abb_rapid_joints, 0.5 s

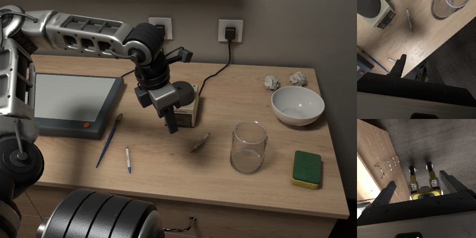R joints 123 13 -82 90 -57 103 -96, 341 7 304, 0 0 -100, 0 -100 0, 110. L joints 45 120 -35 122 -71 84 -133, 274 462 186, 12 9 -99, 57 -82 0, 50. Torso joints 399. Camera 409 -80 705, -14 72 -68, 99 16 -4
T_ROB_R: MoveAbsJ [123.2,12.6,-82.3,90.3,-56.7,103.1,-96.0], vmax, fine, tool0;
T_ROB_R: g_MoveTo 110.0;
T_ROB_L: MoveAbsJ [44.5,120.4,-35.0,121.6,-71.4,84.0,-133.0], vmax, fine, tool0;
T_ROB_L: g_MoveTo 50.0;
Set_torso [398.6];

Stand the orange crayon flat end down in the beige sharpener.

T_ROB_L: MoveAbsJ [36.2,115.0,-44.7,115.2,-92.2,70.0,-110.5], vmax, fine, tool0;
T_ROB_L: g_MoveTo 46.0;
